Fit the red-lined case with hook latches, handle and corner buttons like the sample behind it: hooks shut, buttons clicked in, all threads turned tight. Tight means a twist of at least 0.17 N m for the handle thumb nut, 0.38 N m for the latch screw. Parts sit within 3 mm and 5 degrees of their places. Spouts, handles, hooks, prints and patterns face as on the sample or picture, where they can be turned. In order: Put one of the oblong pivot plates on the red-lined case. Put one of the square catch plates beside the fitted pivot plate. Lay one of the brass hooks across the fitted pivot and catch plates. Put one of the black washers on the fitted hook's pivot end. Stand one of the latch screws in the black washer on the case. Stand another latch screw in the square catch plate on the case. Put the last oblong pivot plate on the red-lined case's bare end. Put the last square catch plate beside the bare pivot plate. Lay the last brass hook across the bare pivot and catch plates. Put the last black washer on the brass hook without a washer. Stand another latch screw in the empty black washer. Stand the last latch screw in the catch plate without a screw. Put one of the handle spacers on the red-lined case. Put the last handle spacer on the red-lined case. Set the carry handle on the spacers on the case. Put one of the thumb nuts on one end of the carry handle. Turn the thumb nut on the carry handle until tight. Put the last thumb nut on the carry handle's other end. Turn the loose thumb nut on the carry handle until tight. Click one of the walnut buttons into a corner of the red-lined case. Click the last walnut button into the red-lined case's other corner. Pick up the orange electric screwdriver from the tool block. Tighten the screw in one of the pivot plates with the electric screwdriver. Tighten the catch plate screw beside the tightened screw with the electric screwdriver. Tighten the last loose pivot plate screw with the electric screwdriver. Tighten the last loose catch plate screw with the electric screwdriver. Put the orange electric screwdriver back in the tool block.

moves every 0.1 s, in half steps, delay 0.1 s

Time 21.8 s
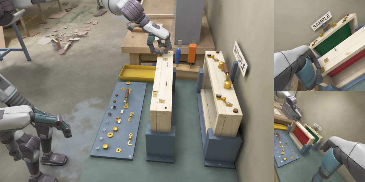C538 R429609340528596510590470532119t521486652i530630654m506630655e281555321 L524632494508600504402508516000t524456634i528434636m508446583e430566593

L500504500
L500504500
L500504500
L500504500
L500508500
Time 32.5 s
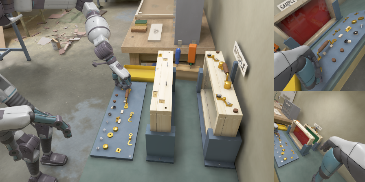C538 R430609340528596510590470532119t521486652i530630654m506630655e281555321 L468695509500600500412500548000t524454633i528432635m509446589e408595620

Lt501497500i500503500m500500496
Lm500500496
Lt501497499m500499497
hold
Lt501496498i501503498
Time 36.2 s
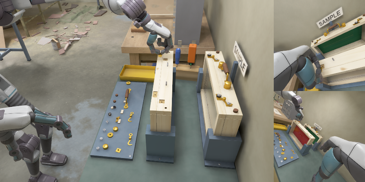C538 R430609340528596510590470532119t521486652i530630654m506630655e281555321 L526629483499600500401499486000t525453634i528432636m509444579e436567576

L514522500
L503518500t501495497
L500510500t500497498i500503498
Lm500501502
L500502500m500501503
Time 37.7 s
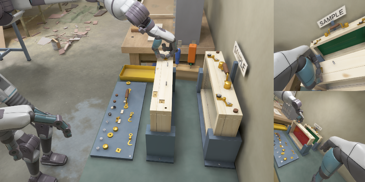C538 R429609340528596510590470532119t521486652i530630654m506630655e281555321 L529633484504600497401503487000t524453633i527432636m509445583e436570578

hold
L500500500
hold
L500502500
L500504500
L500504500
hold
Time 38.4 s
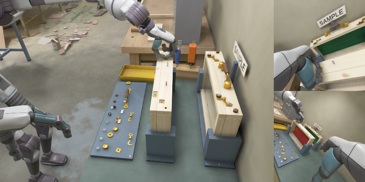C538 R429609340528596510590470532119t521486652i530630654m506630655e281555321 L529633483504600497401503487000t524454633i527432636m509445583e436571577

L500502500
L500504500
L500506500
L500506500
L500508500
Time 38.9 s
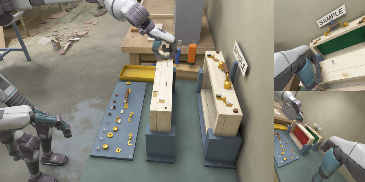C538 R429609340528596510590470532119t521486652i530630654m506630655e281555321 L529634483504600497401503487000t524454633i527432635m509445583e436571577

L500500500m500500501
hold
Lm500500499
hold
hold
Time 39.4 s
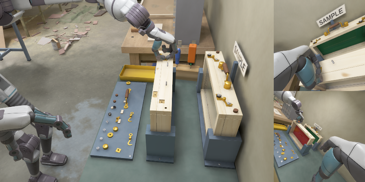C538 R430609340528596510590470532119t521486652i530630654m506630655e281555321 L529634483504600497401503487000t524454633i527432635m509445583e436571577

hold
Lt500497499i500502499
Lt500499500i500501500
Lt500501500i500499500
hold
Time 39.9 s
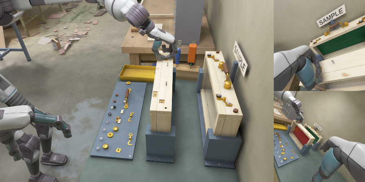C538 R429609340528596510590470532119t521486652i530630654m506630655e281555321 L529634483504600497401503487000t524454633i527432635m509445582e436571577

Lt500502500i500498500
Lt500504500i499495500m500500504
Lt500504500i499494500m500500507
Lm500500507
Lm500500503
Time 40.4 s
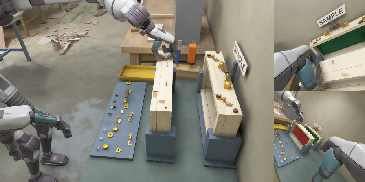C538 R429609340528596510590470532119t521486652i530630654m506630655e281555321 L529634483504600497401503487002t524458633i527426635m509446588e436571577

Lm500500503
Lm500500503
hold
Lm500500502
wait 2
L500492500t500502500i500498500
L500482500t500503500i500497500
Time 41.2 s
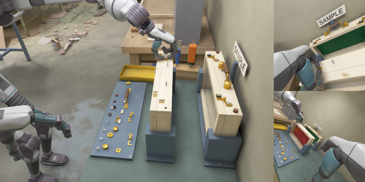C538 R429609340528596510590470532119t521486652i530630654m506630655e281555321 L529634483504600497401503487003t524459633i527425635m509446593e436571577

L500468500
L496460499
L479452498
L458452497500502500500e494472520
L429462494501506501500e488474534
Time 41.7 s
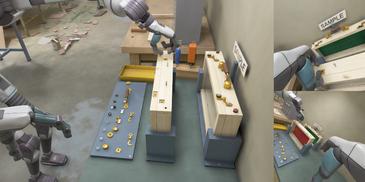C538 R430609340528596510590470532119t521486652i530630654m506630655e281555321 L526624483504600497401504487007t524461633i527422635m509446593e435566580

L410476491501508501500e486482539
L401488491501510501500e487490535
L400494489501510501500e487494532
L398506485501510504500e490500524
L405518478501510504500e494504514
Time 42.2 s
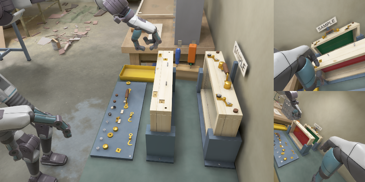C538 R429609340528595510590470532119t521486652i530630654m506630655e281555321 L501619480504600497400504495007t524462633i527422635m509446593e431564589

L418542468501512504500e501516499
L434562458503512503500e509528480
L458576452503512503500e513536468
L479584447500512503500e513540462
L492592449500510503500e513546459
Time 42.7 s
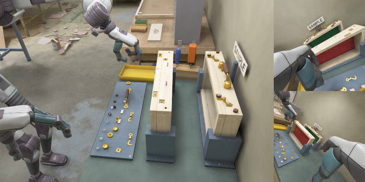C538 R429608340528596510590470532119t521486652i530630654m506630655e281555321 L484633470502600499400502506007t524462633i527422635m509446593e433571584

L495588449501508501500e512548455
L496590450500508500500e510548456
L496590453500510500500e507548459
L496594459500510500500e505552462
L499594465500510500500e502550465
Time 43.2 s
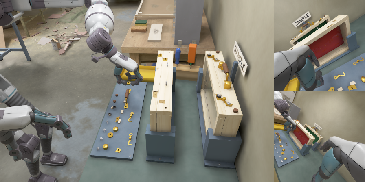C538 R429609340528596510590470532119t521486652i530630654m506630655e281555321 L482658457501600500401501514007t524462633i527422635m509446593e436584572

L500598475500508500500e496552473
L500600486500508500500e493552482
L500592494499506499500e492546489
L500582500499504499500e492542494
L501558501
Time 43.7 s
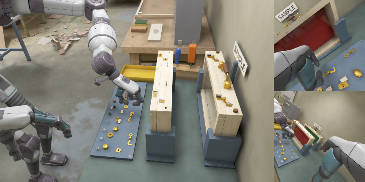C538 R430609340528596510590470532119t521486652i530630654m506630655e281555321 L483685452500600500402500521007t524462633i527422635m509446593e435597566

L500538503
L501516501
L500504500
hold
hold
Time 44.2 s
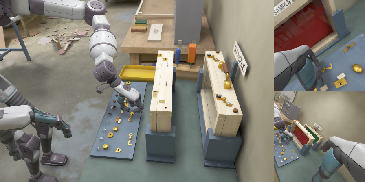C538 R429609340528596510590470532119t521486652i530630654m506630655e281555321 L483690452501600500402501521007t524462633i527422635m509446593e434600566

L497504491
L496510482
L495516477
L496518482
L497518491
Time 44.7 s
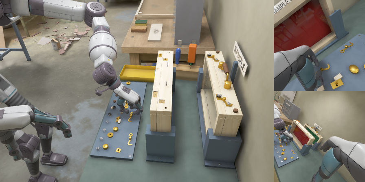C538 R429609340528596510590470532119t521486652i530630654m506630655e281555321 L482692449500600500402500521007t524462633i527422635m509446593e434602562

L500514497500502500500e500502494
L500508500e500496497
hold
hold
hold
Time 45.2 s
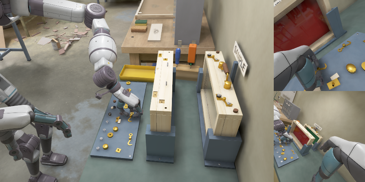C538 R429609340528596510590470532119t521486652i530630654m506630655e281555321 L482695448500600500403500522007t524462633i527422635m509446593e434603561

Lt500495500i500504500
Lt500493500i500505500
Li500505500
Li501505500
Lt500502499i500501499
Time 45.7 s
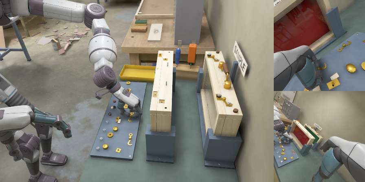C538 R429609340528596510590470532119t521486652i530630654m506630655e281555321 L482695448500600500402500522000t524456634i527427636m509446593e434603561

Lt500500498i500502498m500500499
Lt501497498i501503498m500501496
Lt501495498i501504498
Lm500500496
Li501504498m500500496
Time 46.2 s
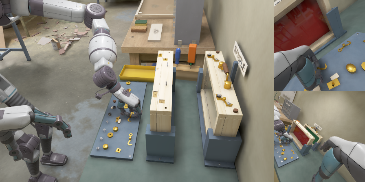C538 R429609340528596510590470532119t521486652i530630654m506630655e281555321 L482695448500600500402500522000t524456632i527428635m509447589e434603561

Lt501496499m500500496
Lm500500496
Lm500500496
L500498500
L500492500i500505498m500500496
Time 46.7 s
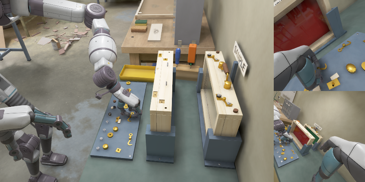C538 R429609340528596510590470532119t521486652i530630654m506630655e281555321 L482695448500600500402500522000t524455633i528428635m509446583e434603561

L500484500
L500476500
L500460500499498501500t501495498m500498499
L500440500e508466509
L501420504500494500500e511454509
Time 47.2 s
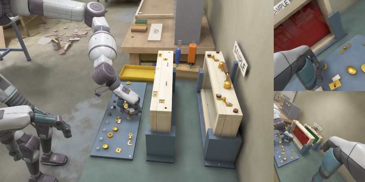C538 R430609340528596510590470532119t521486652i530630654m506630655e281555321 L482688448500600499402500521000t524455633i527429635m509445579e435598563

L501404507500488500500e511450511
L501402518501484501500e508450517
L504402533501484501500e505450526
L504404544501484501500e501450535
L504410552501484501500e498452538
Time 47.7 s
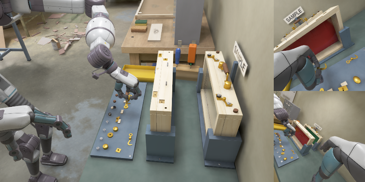C538 R429609340528595510590470532119t521486652i530630654m506630655e281555321 L482663453500600499400500510000t524455633i527429635m509444579e436585569

L505410554501484501500e497452540
L507412555501484501500e494454540
L507412555501484501500e493454538
L507412555503484500500e491452537
L514416557501482501500e491456534
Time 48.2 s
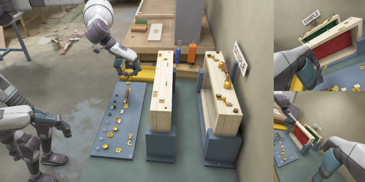C538 R429609340528595510590470532119t521486652i530630654m506630655e281555321 L483639468500600499400500495000t524455633i527429635m509444579e434573581

L528420557501480501500e491458531
L548434554501480501500e493466521
L572452547500480500500e497474508
L589474539500480500500e503486492
L597496531503480500500e509498477
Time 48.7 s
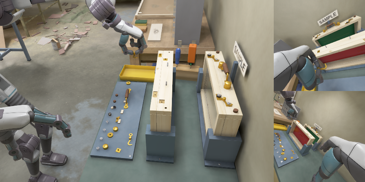C538 R429609340528596510590470532119t521486652i530630654m506630655e281555321 L495621482500600499403500477000t524455633i527429635m509444579e433565585

L600508522501482499500e512504466
L599520518501484499500e513510462
L588522515500486497500e512512463
L569528513500490497500e510516468
L547526507500494497500e507514476
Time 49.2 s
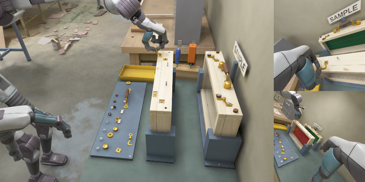C538 R430609340528596510590470532119t521486652i530630654m506630655e281555321 L520625487499600500407499463000t524455633i527429635m509444579e436567576

L523526503e503512489
L506522500
L500512500
L500508500
hold
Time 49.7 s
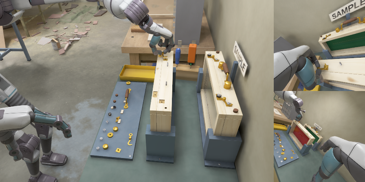C538 R429609340528596510590470532119t521486652i530630654m506630655e281555321 L525630488500600500408500461000t524455633i527429635m509444579e437569574

hold
L499500499500498500500
hold
hold
hold
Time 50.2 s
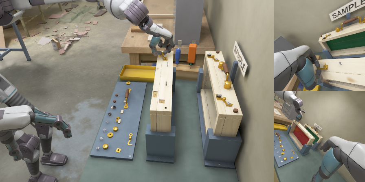C538 R429609340528596510590470532119t521486652i530630654m506630655e281555321 L525630488500600500408500460000t524455633i527429635m509444579e437570574

L500502500503504497500
L500504500504506493500
L500504500504504493500
hold
hold
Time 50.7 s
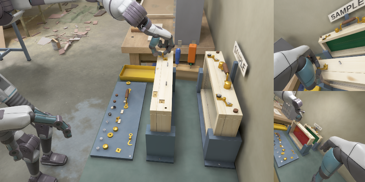C538 R429609340528596510590470532119t521486652i530630654m506630655e281555321 L525631488504600503407504463000t524455633i527429635m509444579e436570575

hold
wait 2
L500502500
L500504500
hold
L500502500
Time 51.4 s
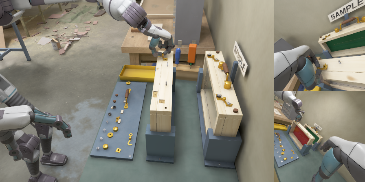C538 R429609340528596510590470532119t521486652i530630654m506630655e281555321 L525631488504600503407504463000t524455633i527429635m509444579e436570575

L500502500
L500504500
L500506500500494500500
L501508501500482500500
L504508501500480500500
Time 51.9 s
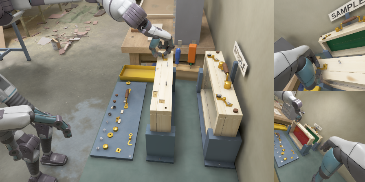C538 R429608340528596510590470532119t521486652i530630654m506630655e281555321 L525632489504600503410504457000t524455633i527429635m509444579e437571573

L503510500500488500500
L500510500
L499508501
L499498501
L500498500
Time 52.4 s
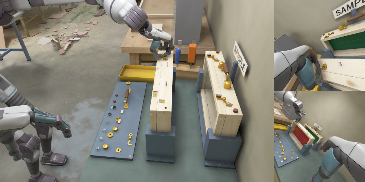C538 R429609340528596510590470532119t521486652i530630654m506630655e281555321 L525634489503600503412504453000t524455632i527429635m509444579e437572571

hold
hold
hold
hold
hold
Lt500498499i500503499
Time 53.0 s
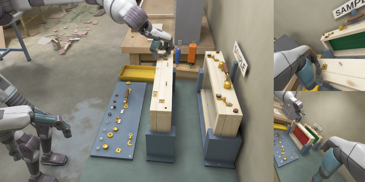C538 R429609340528596510590470532119t521486652i530630654m506630655e281555321 L525634489503600503412504453000t524455632i527429635m509444579e437572571

Lt500499500i500501500
Lt500501500i500499500
hold
Lt500501500i500499500
Lt500501500i500499500
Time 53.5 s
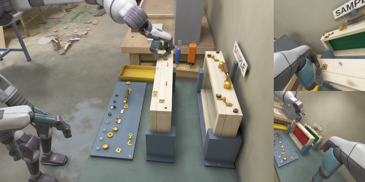C538 R429609340528596510590470532119t521486652i530630654m506630655e281555321 L525634489503600503412504453001t524457633i527427635m509444579e437572571

Lt500503500i499497500
Lt500504500i499497500
Lt501502500m500501502
Lt500501500i500499500m500501507
Lm500500507
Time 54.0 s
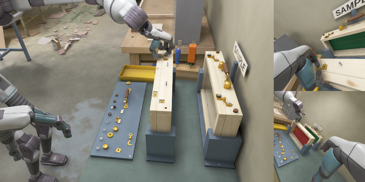C538 R429609340528596510590470532119t521486652i530630654m506630655e281555321 L525634489503600503412504453005t525460633i526424635m509445582e437572571

Lm500500508
Lm500500507
hold
Lm500500503
L500496500t500502501i500498500
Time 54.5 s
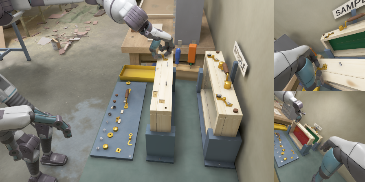C538 R429609340528596510590470532119t521486652i530630654m506630655e281555321 L525634489503600503412504453005t524460633i526424635m509445592e437572571

L500486500
L500474500
L500464500
L486458500500502500500
L463452500500504500500e494472523
